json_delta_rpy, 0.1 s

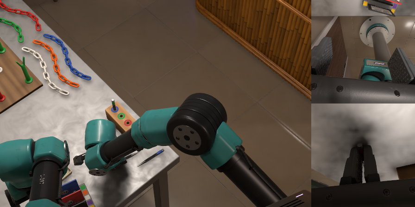R 627 61 15, 0 -17 -99, 100 -4 1, 8. L 505 312 293, 0 0 -100, 0 -100 0, 94. Camera -98 264 1460, 49 -24 -84, -50 -87 -4

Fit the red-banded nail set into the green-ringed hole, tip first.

{"right": {"position": {"x": 3.0, "y": -3.4, "z": 12.5}, "rotation": {"roll": 3.3, "pitch": -0.1, "yaw": 0.0}, "grip": 0.00}}
